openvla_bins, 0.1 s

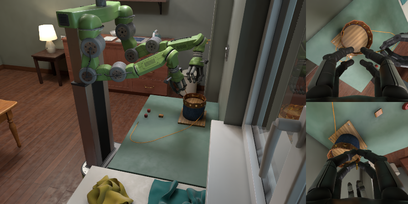R 163 -72 1415, 28 73 63, -66 -33 67, 0, tips 18 -7 146, 18 6 146, -18 8 146, -18 -9 146. L 265 -134 1468, -12 99 8, -84 -5 -54, 14, tips 19 15 147, 18 -15 147, -18 -15 146, -18 15 146. Base. Camera 1638, 0 -87 -49

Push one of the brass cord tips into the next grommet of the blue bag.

125 131 127 148 138 137 0 128 128 128 128 128 128 128 128 128 128 128 128 126 132 121 133 108 130 29 128 128 128 128 128 128 128 128 128 128 128 128 128 128 128
